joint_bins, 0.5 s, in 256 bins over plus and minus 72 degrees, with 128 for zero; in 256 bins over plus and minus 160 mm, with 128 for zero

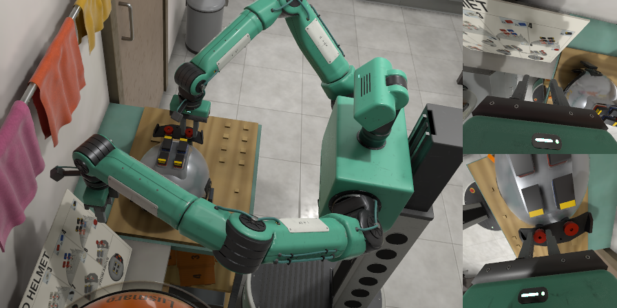R joints 137 13 -130 94 -41 69 146, 565 -45 255, -1 1 -100, 100 -4 -1, 25. L joints 126 32 -124 65 -58 92 26, 704 317 312, 0 0 -100, 4 -100 0, 45. Torso joints 503. Base. Camera 388 966 1350, 3 -66 -75, -98 -15 10

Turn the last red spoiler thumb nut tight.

125 131 134 128 122 132 105 83 128 128 128 128 128 128 128 105 128 128 128 128
